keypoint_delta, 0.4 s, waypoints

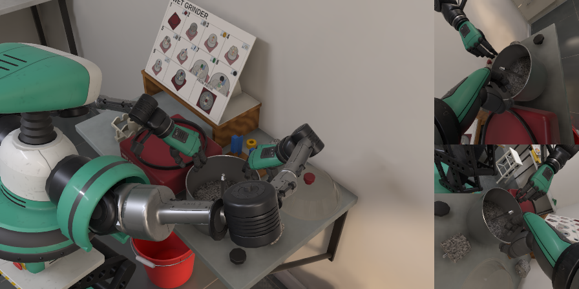R 119 897 858, 6 98 20, -96 0 29, 22, tips 15 28 124, 23 65 126, 6 65 125, -10 40 66, -21 39 60. L -78 897 917, 6 98 21, -96 0 30, 22, tips 15 -28 124, 23 -65 126, 6 -65 125, -10 -40 66, -22 -39 59. Base. Camera 1050, 0 67 75, 100 0 0

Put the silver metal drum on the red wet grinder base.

R499539496493499502506499498t500504500i500495500m500496500r500500500l500500500 L499538499506499498493499502t500496500i500505500m500504500r500500500l500500500 B500500500
